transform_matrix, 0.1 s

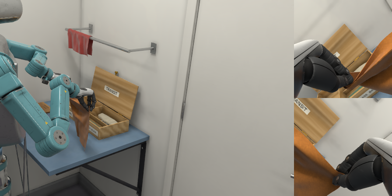R 429 -83 1076, 30 8 -95, 92 25 31, 0, tips 16 40 125, 22 50 125, 4 47 126. L 385 119 1079, 31 4 -95, -94 -16 -31, 0, tips 12 -45 123, 21 -43 122, 5 -53 126. Base. Camera -52 -1382 1675, 49 80 -36, 87 -49 9
right matrix: -0.267 0.916 0.299 0.429 0.964 0.253 0.084 -0.083 0.001 0.311 -0.950 1.076; gripper: 0.000; thumb: 0.016 0.040 0.125; index: 0.022 0.050 0.125; middle: 0.004 0.047 0.126
left matrix: 0.169 -0.936 0.309 0.385 -0.986 -0.163 0.044 0.119 0.009 -0.312 -0.950 1.079; gripper: 0.000; thumb: 0.012 -0.045 0.123; index: 0.021 -0.043 0.122; middle: 0.005 -0.053 0.126
base: 0.000 0.000 0.000

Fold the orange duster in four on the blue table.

right matrix: -0.271 0.915 0.298 0.430 0.963 0.258 0.083 -0.079 -0.001 0.310 -0.951 1.078; thumb: 0.017 0.059 0.118; index: 0.020 0.037 0.120; middle: 0.005 0.041 0.123
left matrix: 0.169 -0.936 0.308 0.386 -0.986 -0.166 0.036 0.122 0.018 -0.310 -0.951 1.077; thumb: 0.020 -0.079 0.103; index: 0.018 -0.026 0.112; middle: 0.005 -0.039 0.118
base: 0.000 0.000 -0.001
